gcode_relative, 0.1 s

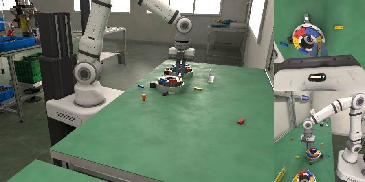R 454 203 83, 0 -1 -100, 97 22 0, 11. Base. Camera 848 -796 389, -50 79 -35, 84 54 1

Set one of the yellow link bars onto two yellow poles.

G91 G1 X-0.1 Y0.1 Z-1.1 A0.0 B0.0 C0.0 S0.0
